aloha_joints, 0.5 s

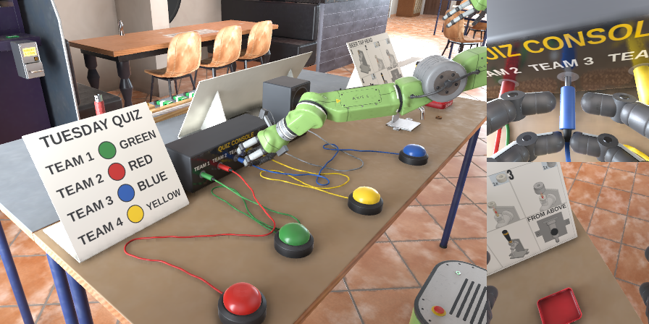R joints 52 -14 71 91 151 133 -153, 437 -521 357, 64 -30 -70, -43 -90 0, 126, tips 18 -74 147, 18 74 147, -18 74 147, -18 -74 147. L joints 38 23 37 21 38 -47 43, 666 570 51, 69 19 -70, -2 -96 -27, 18, tips 18 17 131, 18 -17 130, -18 -10 131, -18 10 131. Torso joints 734. Base. Camera 16 1352 546, 58 -68 -44, -76 -65 0
[0.669, 0.398, 0.648, 0.366, 0.666, -0.821, 0.750, 0.14, 0.018, 0.017, 0.131, 0.018, -0.017, 0.130, -0.018, -0.010, 0.131, -0.018, 0.010, 0.131, 0.909, -0.238, 1.235, 1.582, 2.630, 2.314, -2.669, 1.00, 0.018, -0.074, 0.147, 0.018, 0.074, 0.147, -0.018, 0.074, 0.147, -0.018, -0.074, 0.147, 0.734, 0.000, 0.000, 0.000]

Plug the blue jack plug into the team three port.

[0.663, 0.441, 0.609, 0.347, 0.662, -0.803, 0.745, 0.14, 0.018, 0.017, 0.130, 0.018, -0.017, 0.130, -0.018, 0.003, 0.123, -0.018, -0.003, 0.123, 0.907, -0.236, 1.234, 1.581, 2.629, 2.313, -2.668, 1.00, 0.018, -0.074, 0.147, 0.018, 0.074, 0.147, -0.018, 0.074, 0.147, -0.018, -0.074, 0.147, 0.734, 0.000, 0.000, 0.000]
